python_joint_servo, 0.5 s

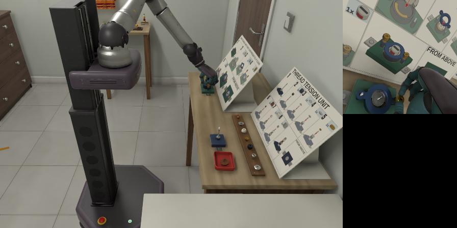R joints -71 69 -38 97 -3 9 80, 503 271 865, 0 0 -100, 95 -32 0, 4, tips 16 33 106, 19 59 108, 7 45 62, -10 43 56, -22 42 51. Torso joints 805. Base. Camera 306 -1030 1563, -1 82 -57, 100 1 1
arm.servo_j([-1.235, 1.212, -0.668, 1.694, -0.051, 0.153, 1.399])
arm.gripper.move(0.004)
arm.move_thumb(0.016, 0.033, 0.106)
arm.move_index(0.019, 0.059, 0.108)
arm.move_middle(0.007, 0.045, 0.062)
arm.move_ring(-0.010, 0.043, 0.056)
arm.move_little(-0.022, 0.042, 0.051)
torso.move(0.805)
base.move(0.000, 0.000, 0.000)

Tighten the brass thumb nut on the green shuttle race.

arm.gripper.move(0.011)
arm.move_thumb(0.017, 0.027, 0.106)
arm.move_index(0.019, 0.065, 0.108)
arm.move_middle(0.007, 0.045, 0.063)
arm.move_ring(-0.010, 0.042, 0.056)
arm.move_little(-0.021, 0.041, 0.052)
